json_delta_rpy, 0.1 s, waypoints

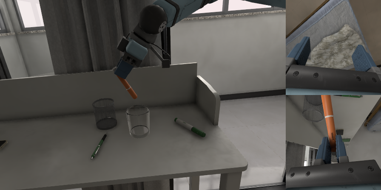R 488 -822 983, 37 -47 -80, 68 72 -11, 15. L 589 -26 1146, 0 0 -100, 0 100 0, 94. Camera 850 -394 1124, -67 -64 -37, -67 74 -8

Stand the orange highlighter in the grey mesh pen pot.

{"right": {"position": {"x": 2.4, "y": -66.8, "z": 8.5}, "rotation": {"roll": -9.8, "pitch": -8.5, "yaw": 1.6}, "grip": 0.00}, "left": {"position": {"x": 0.0, "y": -0.1, "z": -0.2}}}
